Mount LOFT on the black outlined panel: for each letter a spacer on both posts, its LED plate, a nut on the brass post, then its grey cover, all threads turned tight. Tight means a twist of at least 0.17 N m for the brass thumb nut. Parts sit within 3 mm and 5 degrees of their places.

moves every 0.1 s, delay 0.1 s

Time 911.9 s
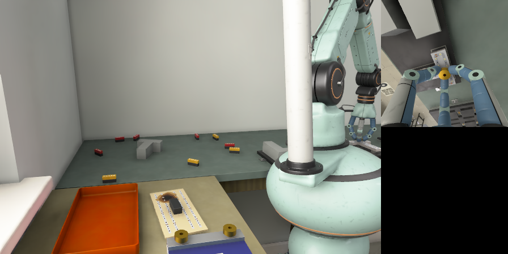C515 R681583522501600500575500567019t500483646i515509646m485509646e633454491

R500499500500558500500
R500499500500558500500
R500499500500559500500
R501499500501559500500
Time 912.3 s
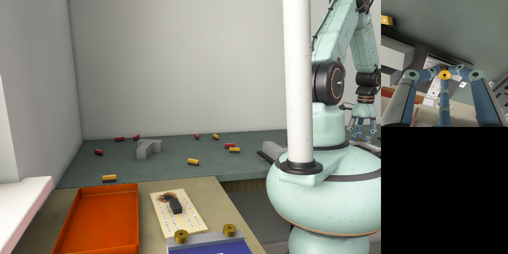C515 R681583522500600500599500486019t500483646i515509646m485509646e633454491

R500499500500559500500
R500499500500559500500
R500499500500559500500
R500499500500558500500
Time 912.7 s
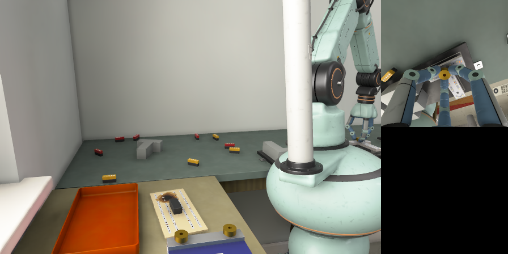C515 R681583522500600500552500415019t500483646i515509646m485509646e633454491

R500499500500558500500
R500499500500559500500
R500499500500558500500i486494493m513491492
R500499500500557500500
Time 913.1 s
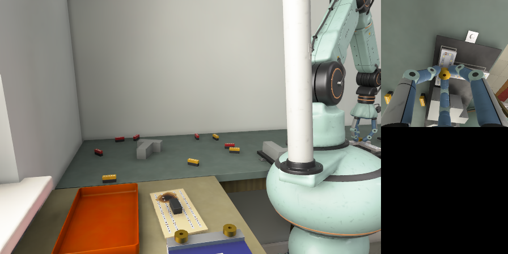C515 R681583522500600500468500405019t500483646i515509646m485509646e633454491

R500499500500554500500
R500499500500534500500
R500499500500513500500
hold
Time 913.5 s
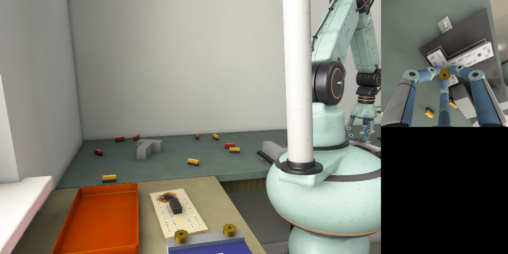C515 R681583522500600500425500434019t500483646i515509646m485509646e633454491

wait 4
R500498500
hold
hold
R500498500500495500500t500508497i490495495m510493495
R500498500500487500500t500503499i497498499m503498499
